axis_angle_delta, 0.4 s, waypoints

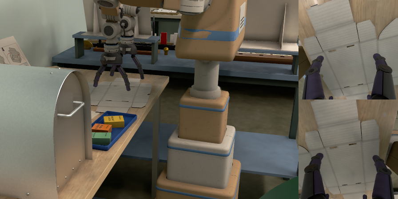R 381 -77 65, -1 0 -100, -100 0 1, 126, tips 0 -74 146, 0 74 147. L 382 100 65, 0 1 -100, 100 -1 0, 126, tips 0 75 146, 0 -74 147. Base. Camera -255 1610 580, 28 -90 -33, -95 -30 2

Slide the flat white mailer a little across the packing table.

right position: -0.3 -0.2 -4.8; rotation: 0.27 -0.96 -0.07 0.4; thumb: 0.0 0.0 0.0; index: 0.0 0.0 0.0
left position: -0.3 -0.3 -4.8; rotation: -0.89 0.34 0.29 0.1; index: 0.0 0.0 0.0
